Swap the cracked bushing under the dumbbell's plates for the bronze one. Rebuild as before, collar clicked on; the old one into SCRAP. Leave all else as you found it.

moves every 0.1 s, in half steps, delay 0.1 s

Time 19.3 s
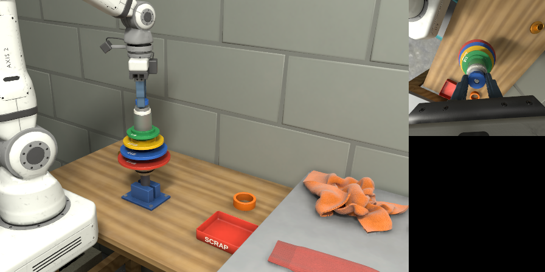C523 R460588511500600500484500599035e401494449

R503498501500378500500
R503498501500378500500
R503498501500378500500
R503498501501378502500
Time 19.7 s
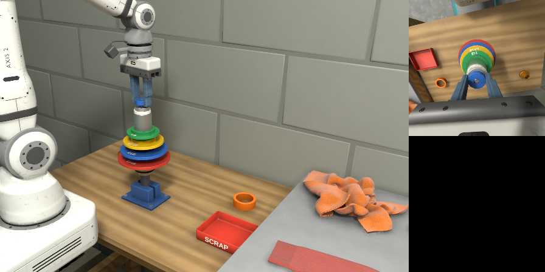C523 R460588511500600500416500555035e401494449

R503498501501378502500
R501498502500376500500
R501498502500376500500
R501498502500378500500
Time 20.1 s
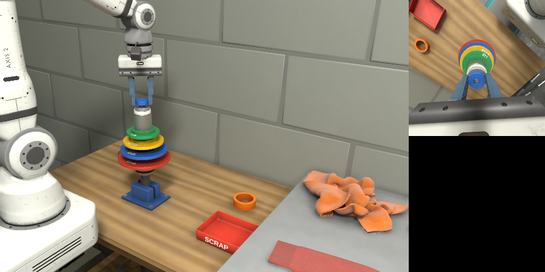C523 R460588511500600500403500475035e401494448

R501498502500378500500
R500498500500378500500
R500498500500378500500
R500498500500380500500
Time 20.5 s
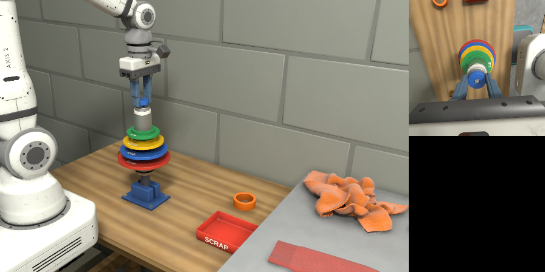C523 R460588511500600500454500411035e401494448

R500498500500380500500
R500498500500386500511
R500500500500422500500
R500500500500464500500
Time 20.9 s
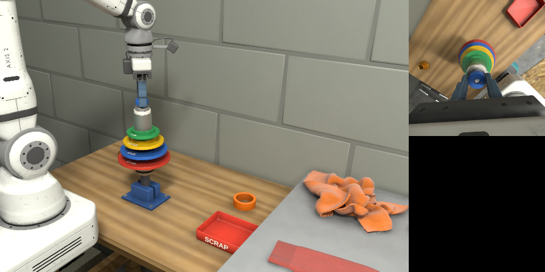C523 R460588511500600500531500405035e401494448

hold
hold
hold
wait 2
R500498500500546500500
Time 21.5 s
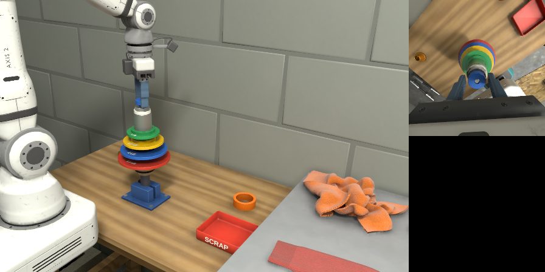C523 R460588511500600500538500408046e401494449

R500498500500592500500
R500500500500620500500
R500500500500622500500
R500500500500622500500
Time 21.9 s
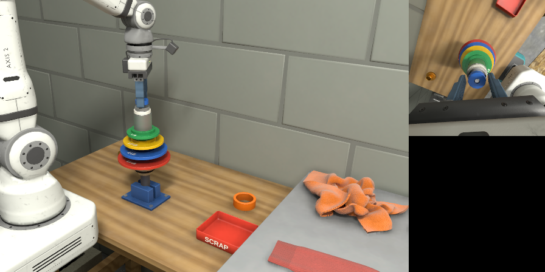C523 R460588511500600500489500401046e400494448

R500500500500620500500
R500500500500620500500
R500500500500620500500
R500500500501622502500
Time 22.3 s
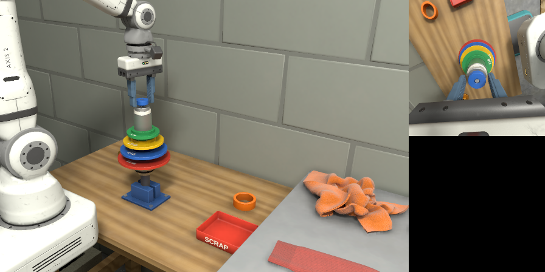C523 R460588511500600500419500441046e400494448

R500500500501622502500
R500500500500622500500
R500498500498620501500
R500498500500620500500
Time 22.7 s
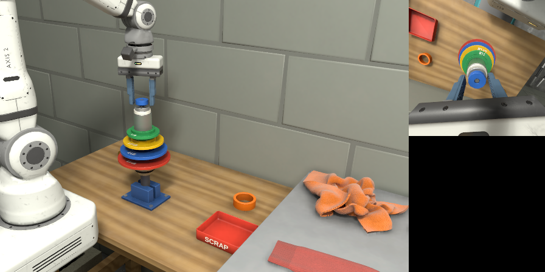C523 R460588511500600500402500521046e401494448

R502500499500622500500
R500500500500622500500
R500500500500622500500
R500500500500620500500
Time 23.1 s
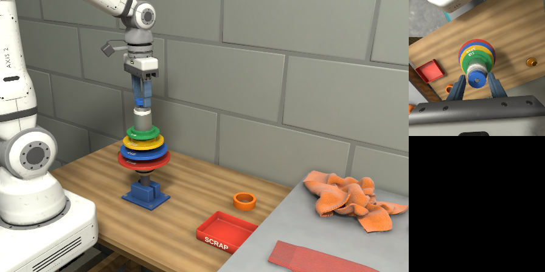C523 R460588511500600500450500586046e401494449

R500500500500620500500
R500500500500620500500
R500500500500622500500
R500500500500622500500
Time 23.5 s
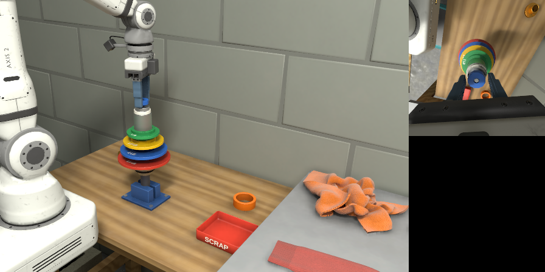C523 R460588511500600500530500595046e401494449

R500500500500622500500
R500498500500620500500
R500498500500620500500
R500500500500622500500
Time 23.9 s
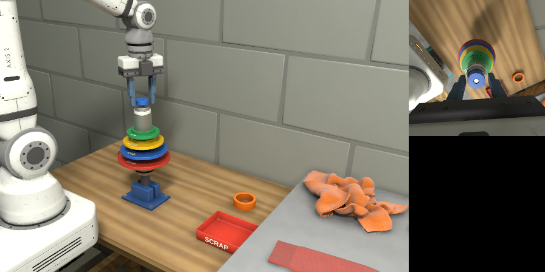C523 R460588511500600500591500542046e401494449

R500500500500614500500
R500500500500574500500
R499500498500532500500
hold
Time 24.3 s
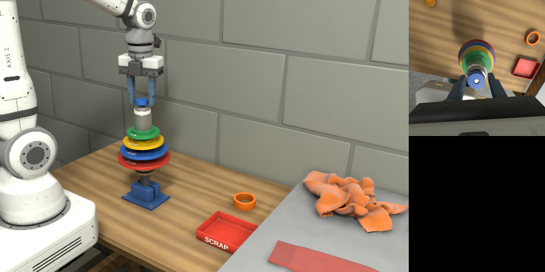C523 R460588511500600500596500471046e401494449

R500500500500500500460
R500498500500498500460
R500498500500498500460
R500500500500500500460
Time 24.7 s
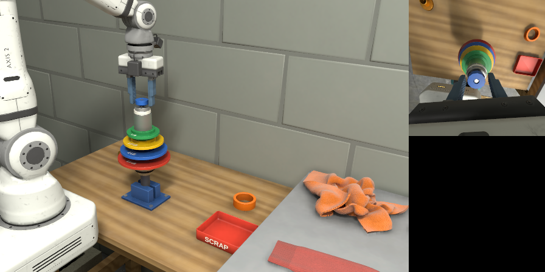C523 R460588511500600500595500468043e401494449

R502500499499500498465
hold
R502500499500492500500
R502500499500454500500
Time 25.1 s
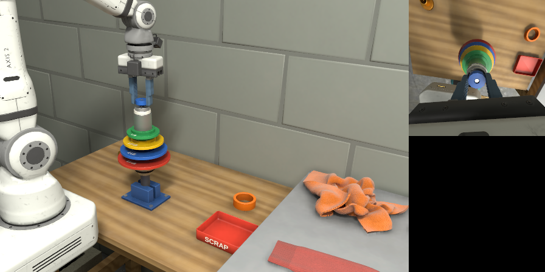C523 R460588511500600500595500468034e401494449

R502500499500410500500
R502500499502384499500
R502500499502378499500
R502500499500378500500
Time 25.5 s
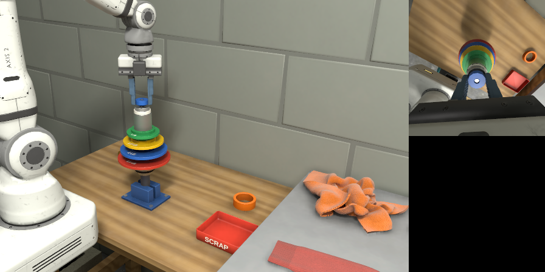C523 R460588511500600500598500517034e401494449

R502500499500378500500
R502500499500378500500
R502500499500378500500
R502500499500378500500
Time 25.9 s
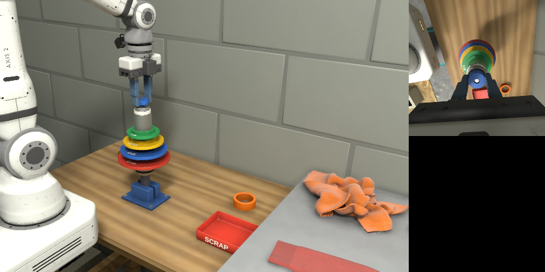C523 R460588511500600500554500584034e401494449

R502500499500378500500
R502500499502378499500
R502500499502378499500
R502500499500378500500
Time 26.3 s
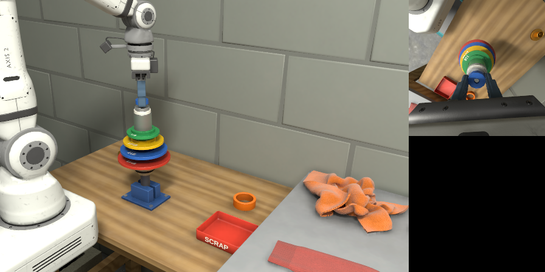C523 R460588511500600500474500597034e401494449

R502500499500376500500
R502500499502376499500
R502500499502378499500
R502500499500378500500
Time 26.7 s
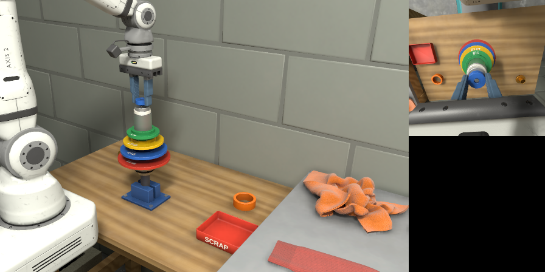C523 R460588511500600500411500545034e401494449

R502500499500378500500
R502500499500378500500
R502500499500378500500
R502500499500378500500
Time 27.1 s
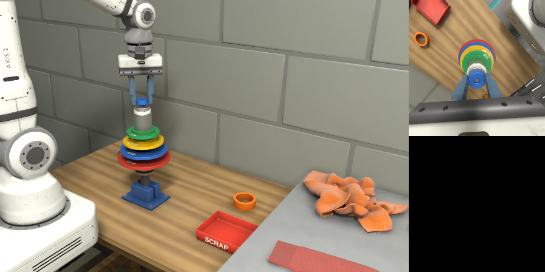C523 R460588511500600500406500465034e400494448

R502500499500378500500
R502500499500378500500
R502500499500378500500
R502500499500378500500
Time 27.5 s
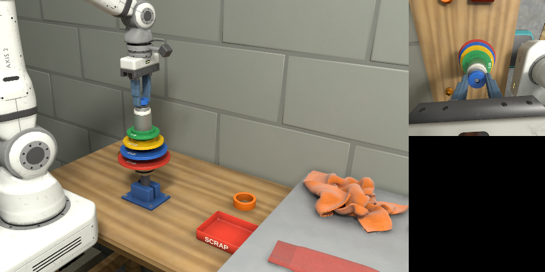C523 R460588511500600500463500407034e400494448

R502500499500384500512
R502500499500422500500
R502500499500464500500
hold
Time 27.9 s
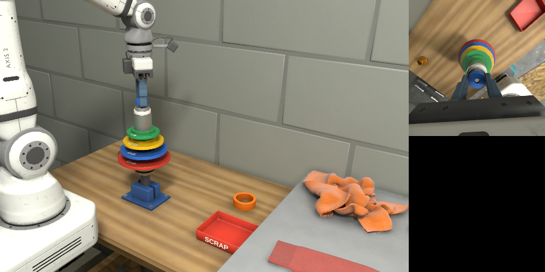C523 R460588511500600500535500406037e400494448

hold
hold
hold
R500500500498546501500
R500500500498592501500
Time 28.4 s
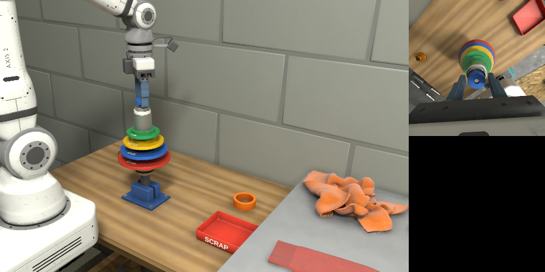C523 R460588511500600500538500408046e400494448

R500500500500618500500
R498500501500620500500
R498500501500622500500
R500500500500622500500
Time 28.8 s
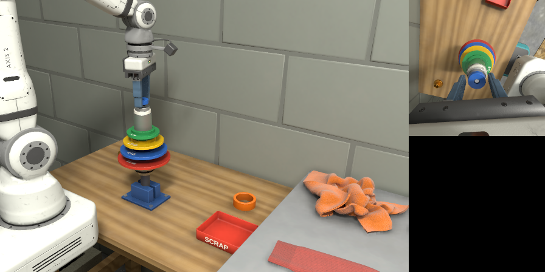C523 R460588511500600500469500405046e401494449

R500500500500620500500
R500498500500620500500
R501500502498620501500
R500500500498622501500
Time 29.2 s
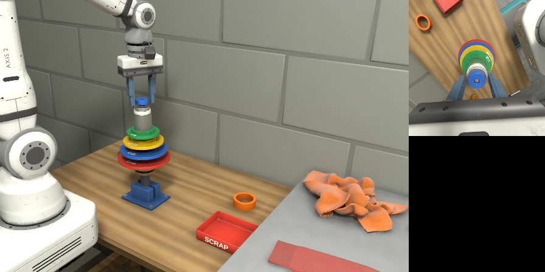C523 R460588511500600500409500459046e400494448

R500500500500622500500
R499498498500622500500
R500500500500620500500
R500500500500620500500
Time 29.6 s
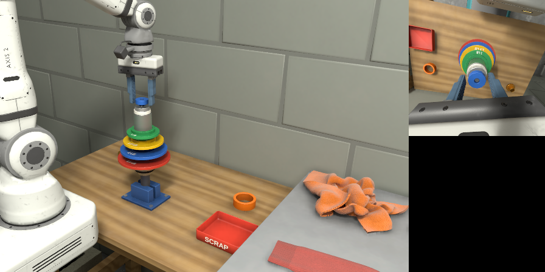C523 R460588511500600500408500540046e401494448

R500500500500622500500
R500498500500622500500
R500500500500622500500
R500500500500620500500
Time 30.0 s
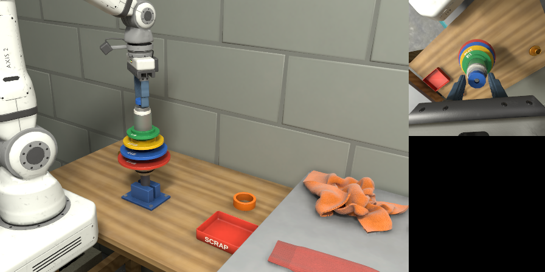C523 R460588511500600500469500595046e400494448

R500500500500620500500
R500500500500620500500
R500500500500622500500
R500500500500622500500
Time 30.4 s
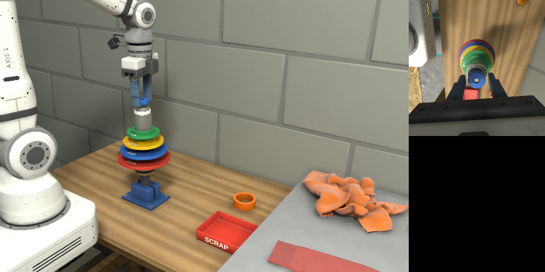C523 R460588511500600500549500587046e401494449

R500498500500622500500
R500500500500620500500
R500500500500620500500
R500500500500614500500
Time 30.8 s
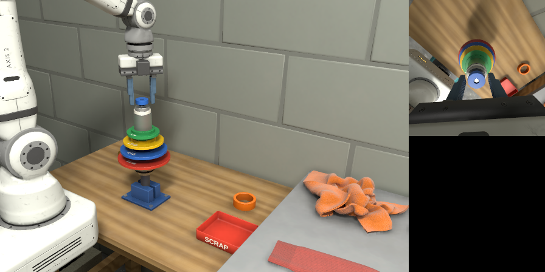C523 R460588511500600500598500522046e401494449

R500500500500576500500
R500500500500532500500
hold
R500500500500500500460
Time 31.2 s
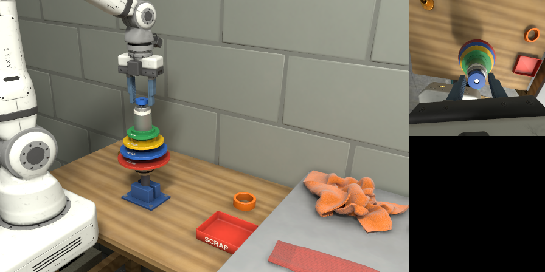C523 R460588511500600500595500468046e401494449

R500500500500500500460
R500500500500500500460
R500498500500498500460
R502498499500498500466
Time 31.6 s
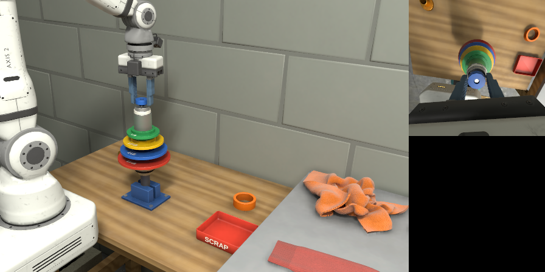C523 R460588511500600500595500468034e401494449

hold
R502498499500494500500
R502498499500454500500
R502498499500410500500
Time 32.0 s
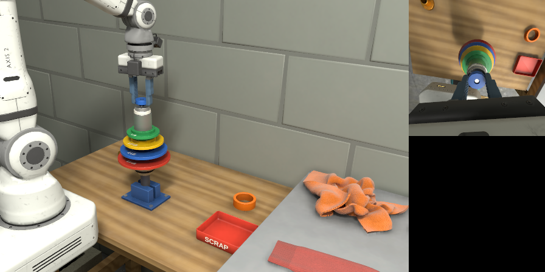C523 R460588511500600500595500470033e401494449

R502498499500384500500
R502498499502380499500
R502498499502378499500
R502498499500378500500
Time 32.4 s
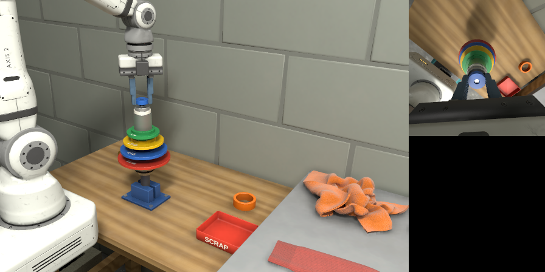C523 R460588511500600500593500537033e401494449

R502498499500378500500
R502498499500378500500
R502498499500378500500
R502498499500378500500
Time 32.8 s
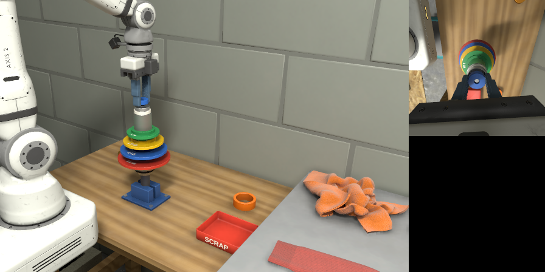C523 R460588511500600500525500597032e401494448

R502498499500378500500
R503498501500376500500
R503498501500376500500
R503498501500378500500
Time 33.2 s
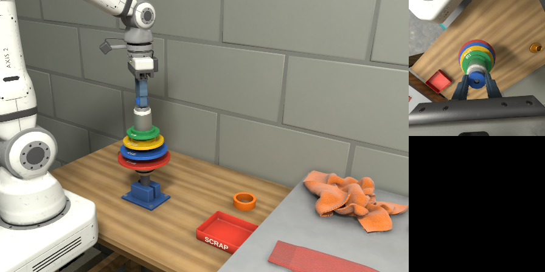C523 R460588511500600500454500589032e400494448

R503498501500378500500
R503498501500378500500
R503498501500378500500
R501498502500378500500
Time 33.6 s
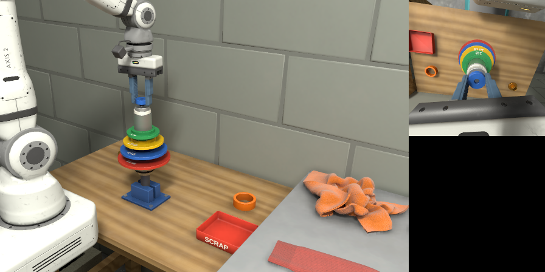C523 R460588511500600500403500526032e400494448

R501498502500378500500
R501498502501378502500
R501498502501378502500
R501498502500378500500
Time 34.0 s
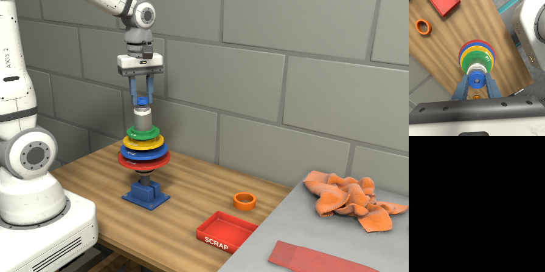C523 R460587511500600500416500446032e400494448

R501498502500378500500
R500498500501378502500
R500498500500380500500
R500498500500386500513
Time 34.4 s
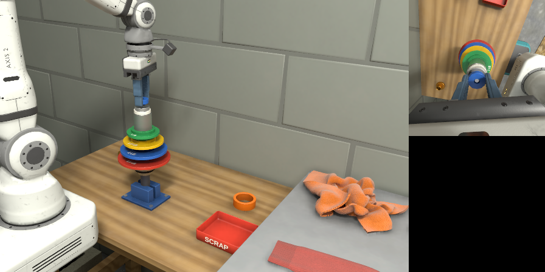C523 R460587511500600500484500401032e400494448

R500498500500422500500
R500500500500464500500
hold
hold
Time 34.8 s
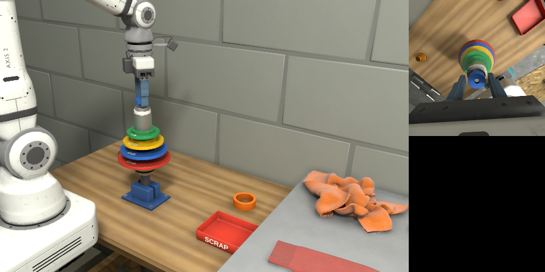C523 R460587511500600500538500408045e400494448

hold
hold
hold
R500498500500546500500
R500498500500592500500
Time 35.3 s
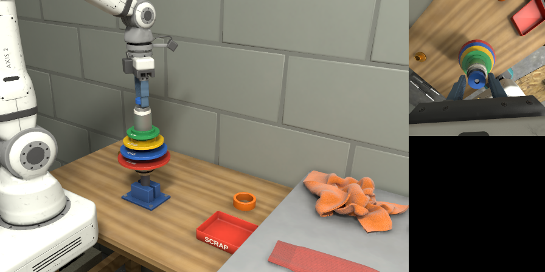C523 R460587511500600500537500407045e400494448

R500500500500620500500
R500500500500622500500
R500500500500622500500
R500500500501620502500
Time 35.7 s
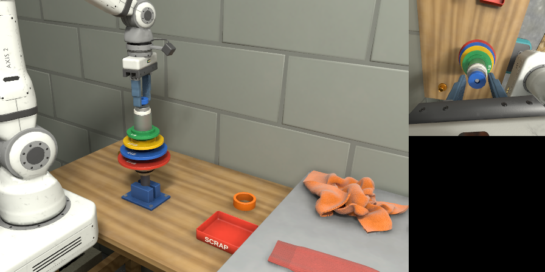C523 R460587511500600500459500409045e400494448

R500500500501620502500
R500500500500622500500
R500498500498622501500
R500500500500620500500
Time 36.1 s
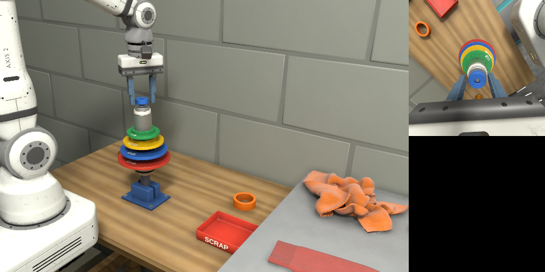C523 R460587511500600500405500469045e400494448

R500500500500620500500
R499500498500622500500
R500498500500622500500
R500500500500622500500
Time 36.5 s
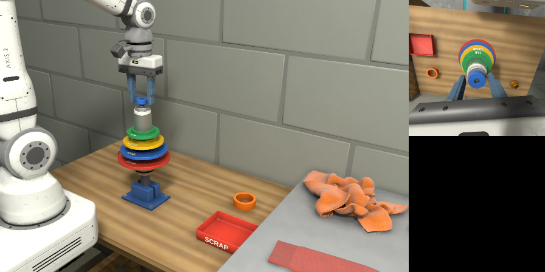C523 R460587511500600500413500550045e400494448

R500500500500620500500
R500500500500620500500
R500500500500620500500
R500500500501622502500
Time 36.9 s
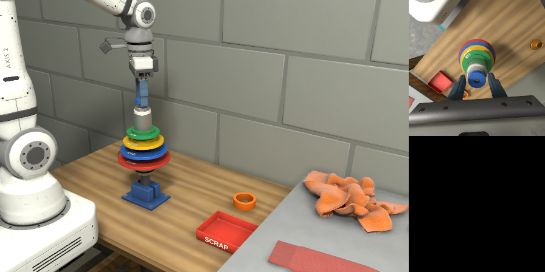C523 R460587511500600500488500599045e400494448

R500500500500622500500
R500500500500622500500
R500500500500620500500
R500500500500620500500
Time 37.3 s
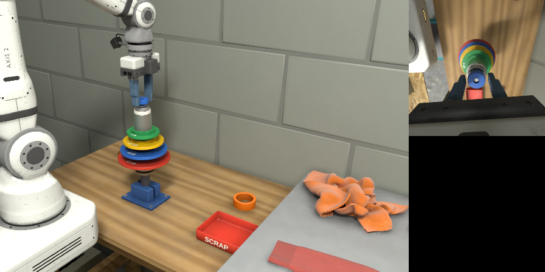C523 R460587511500600500558500582045e401494448

R500498500500620500500
R500500500500622500500
R500500500500622500500
R500500500500614500500
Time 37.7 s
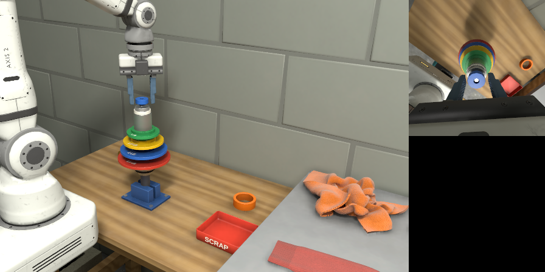C523 R460587511500600500599500512045e401494449

R500498500500574500500
R500498500500532500500
R500500500
R500500500500500500460
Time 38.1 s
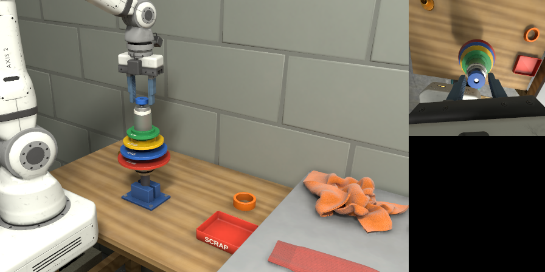C523 R460587511500600500595500468045e401494449

R500500500500498500460
R500500500500500500460
R500500500500500500461
hold
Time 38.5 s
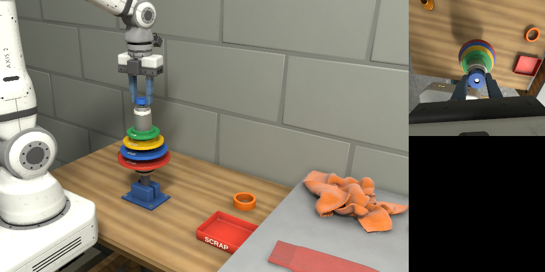C523 R460587511500600500595500468035e401494449

hold
R502500499499492498500
R502500499499458498500
R502500499500420500500
R502500499500398500500
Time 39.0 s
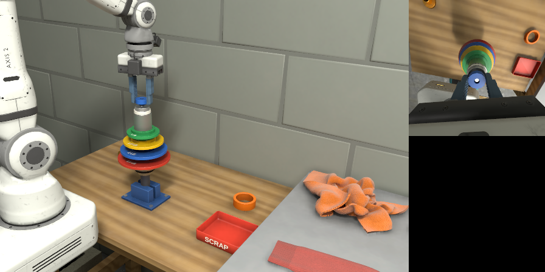C523 R460587511500600500598500478034e401494448

R502500499500392500500
R502500499502392499500
R502500499502390499500
R502500499500390500500
